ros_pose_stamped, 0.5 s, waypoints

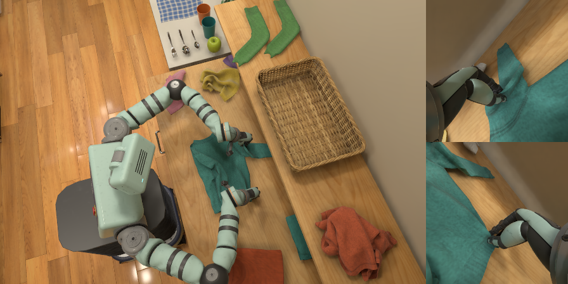R 606 -155 821, 0 1 -100, 100 7 0, 0, tips 13 30 105, 19 42 106, 2 41 105. L 656 75 834, 0 -1 -100, -100 -3 0, 0, tips 12 -30 105, 17 -42 106, 5 -42 106. Base. Camera 414 -392 2130, 8 37 -93, 96 -28 -4
right_pose: {position: {x: 0.6061, y: -0.1548, z: 0.8211}, orientation: {x: -0.681, y: -0.732, z: -0.003, w: 0.001}}
right_gripper: {position: 0.0000}
right_thumb: {thumb_x: 0.0129, thumb_y: 0.0299, thumb_z: 0.1050}
right_index: {index_x: 0.0191, index_y: 0.0422, index_z: 0.1056}
right_middle: {middle_x: 0.0015, middle_y: 0.0414, middle_z: 0.1055}
left_pose: {position: {x: 0.6560, y: 0.0751, z: 0.8340}, orientation: {x: 0.719, y: -0.695, z: 0.003, w: 0.004}}
left_gripper: {position: 0.0001}
left_thumb: {thumb_x: 0.0123, thumb_y: -0.0296, thumb_z: 0.1054}
left_index: {index_x: 0.0169, index_y: -0.0425, index_z: 0.1056}
left_middle: {middle_x: 0.0047, middle_y: -0.0422, middle_z: 0.1059}
base: {forward: 0.0000, left: 0.0000, turn_left: 0.000}

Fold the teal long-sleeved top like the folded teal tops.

right_pose: {position: {x: 0.6064, y: -0.1545, z: 0.8204}, orientation: {x: -0.681, y: -0.732, z: -0.002, w: 0.001}}
right_thumb: {thumb_x: 0.0147, thumb_y: 0.0520, thumb_z: 0.0959}
right_index: {index_x: 0.0159, index_y: 0.0270, index_z: 0.0987}
right_middle: {middle_x: 0.0037, middle_y: 0.0344, middle_z: 0.1018}
left_pose: {position: {x: 0.6565, y: 0.0753, z: 0.8337}, orientation: {x: 0.719, y: -0.695, z: 0.003, w: 0.004}}
left_gripper: {position: 0.0000}
left_thumb: {thumb_x: 0.0147, thumb_y: -0.0528, thumb_z: 0.0964}
left_index: {index_x: 0.0160, index_y: -0.0277, index_z: 0.0990}
left_middle: {middle_x: 0.0043, middle_y: -0.0342, middle_z: 0.1017}
